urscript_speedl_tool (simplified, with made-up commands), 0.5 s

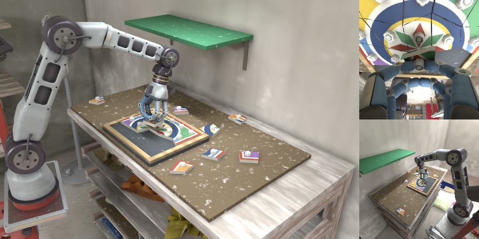R -116 616 1170, -27 93 -25, 70 1 -71, 14, tips 18 -14 130, 18 15 130, -18 6 129, -18 -6 129. Base. Camera 712, 0 47 88, 100 0 0

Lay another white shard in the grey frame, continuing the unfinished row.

speedl(in_tool([-0.026, -0.015, 0.056, 0.26, 0.01, 0.67]), a=5)
rq_move(255)
set_thumb([0.000, 0.000, 0.000])
set_index([0.000, 0.000, 0.000])
set_middle([0.000, 0.000, 0.000])
set_ring([0.000, 0.000, 0.000])
set_base([0.000, 0.000, 0.000])
